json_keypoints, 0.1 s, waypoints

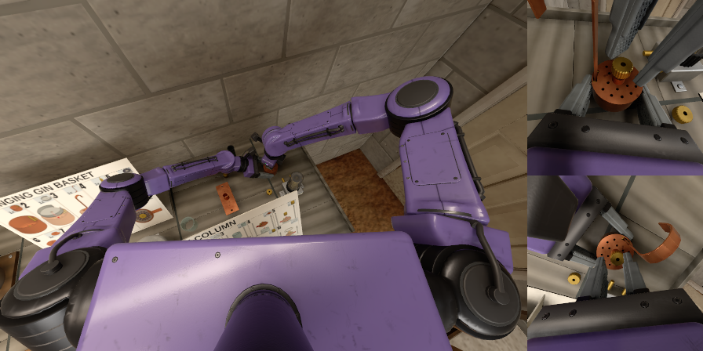R 468 -50 86, 15 2 -99, 84 -53 12, 27. L 476 -41 24, 9 -85 -51, -99 -10 0, 66. Base. Head -2 66. Camera 110 -2 753, 41 -2 -91, -4 -100 0
{"right": {"points": [450.0, -52.1, 204.7, 448.7, -37.7, 83.3, 488.3, -62.4, 89.1]}, "left": {"points": [465.2, 61.0, 85.3, 432.6, -45.7, 23.5, 518.5, -37.1, 23.5]}, "base": [0.0, 0.0, 0.000], "head": [-0.041, 1.144]}

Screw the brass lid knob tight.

{"right": {"points": [452.9, -52.7, 201.4, 449.2, -43.9, 79.5, 493.8, -57.0, 86.3]}, "left": {"points": [464.9, 60.7, 85.8, 435.7, -45.7, 23.9, 515.1, -37.7, 24.1]}, "base": [0.1, 0.0, 0.001]}
